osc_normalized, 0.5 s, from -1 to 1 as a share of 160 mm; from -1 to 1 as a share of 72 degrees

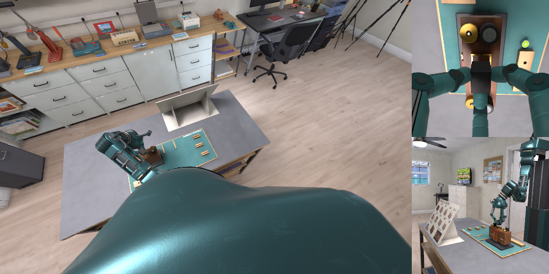R 502 198 173, 1 -2 -100, -91 42 -1, 23, tips 0 -19 151, 18 10 151, -16 9 152. Base. Camera 92 -24 858, 46 -18 -87, -35 -94 0

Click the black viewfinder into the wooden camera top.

[-0.008, 0.000, -0.061, -0.009, -0.004, 0.001, 0.89, 0.000, 0.000, 0.000, 0.000, -0.006, -0.001, 0.000, 0.000, 0.000, 0.000, 0.000, 0.000]
